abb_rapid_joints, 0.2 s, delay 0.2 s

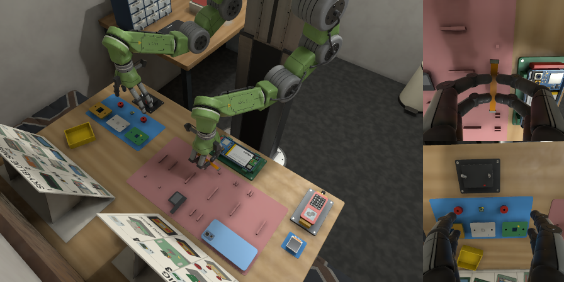R joints 14 -30 76 69 115 154 11, 425 -285 106, 0 0 -100, 0 100 0, 126, tips 18 -74 147, 18 74 147, -18 74 147, -18 -74 147. L joints -18 -25 67 63 49 -133 64, 440 83 41, 1 0 -100, -100 5 -1, 5, tips 19 11 130, 18 -10 130, -18 -10 130, -18 10 130. Torso joints 694. Base. Camera 894 444 889, -50 -37 -79, -61 79 1
T_ROB_R: MoveAbsJ [14.2,-29.8,76.1,68.6,115.0,153.9,10.7], vmax, fine, tool0;
T_ROB_R: g_MoveTo 126.1;
T_ROB_R: Set_thumb [18.4,-73.8,146.7];
T_ROB_R: Set_index [18.4,73.7,146.7];
T_ROB_R: Set_middle [-18.4,73.7,146.7];
T_ROB_R: Set_ring [-18.4,-73.7,146.7];
T_ROB_L: MoveAbsJ [-17.8,-24.5,67.1,63.1,48.6,-132.6,63.7], vmax, fine, tool0;
T_ROB_L: g_MoveTo 4.8;
T_ROB_L: Set_thumb [18.8,10.8,129.6];
T_ROB_L: Set_index [18.4,-10.0,129.6];
T_ROB_L: Set_middle [-18.4,-10.1,129.7];
T_ROB_L: Set_ring [-18.4,10.1,129.7];
Set_torso [694.0];
Set_base [0.0,0.0,0.0];

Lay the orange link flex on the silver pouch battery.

T_ROB_R: MoveAbsJ [14.2,-29.8,76.4,68.4,114.8,154.0,10.6], vmax, fine, tool0;
T_ROB_R: Set_index [18.4,73.6,146.7];
T_ROB_R: Set_middle [-18.4,73.6,146.7];
T_ROB_L: MoveAbsJ [-13.1,-47.5,71.7,81.2,50.1,-134.3,62.4], vmax, fine, tool0;
T_ROB_L: g_MoveTo 4.4;
T_ROB_L: Set_thumb [18.8,10.7,129.4];
T_ROB_L: Set_index [18.4,-9.9,129.5];
T_ROB_L: Set_middle [-18.4,-9.4,129.4];
T_ROB_L: Set_ring [-18.4,9.3,129.4];
Set_torso [692.7];
Set_base [-0.1,0.0,0.0];
